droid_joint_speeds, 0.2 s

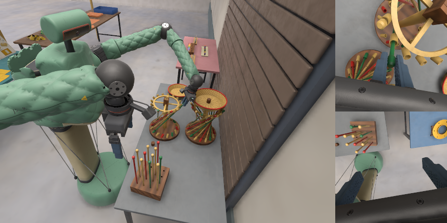R joints 19 117 2 117 123 -97 25, 496 -550 1446, 0 0 -100, 0 -100 0, 110. L joints 107 34 -119 102 -66 78 78, 721 129 1070, -28 4 -96, -31 94 13, 15. Torso joints 782. Base. Camera 631 -890 1868, -2 75 -66, 100 8 5

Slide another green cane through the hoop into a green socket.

[0.00, 0.00, 0.00, 0.00, 0.00, 0.00, 0.00, 0.00, 0.00, 0.01, -0.03, 0.11, -0.12, -0.08, 0.07, 0.92, 0.000, 0.000, 0.000, 0.00]
